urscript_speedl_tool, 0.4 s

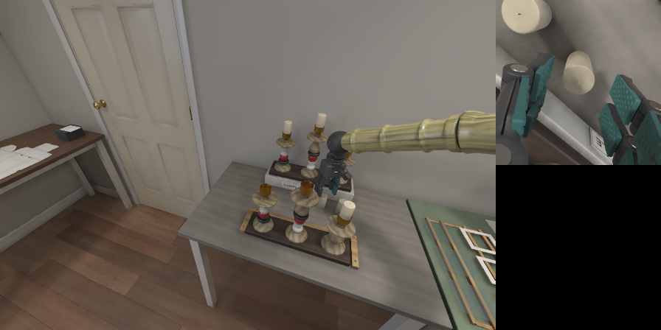R 336 589 649, 0 100 1, -99 0 -17, 55. Base. Camera 696, 0 58 82, 100 0 0

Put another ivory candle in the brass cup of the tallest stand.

speedl(in_tool([0.001, 0.000, 0.086, 0.00, 0.00, 0.00]), a=5)
rq_move(129)
set_base([0.000, 0.000, 0.000])
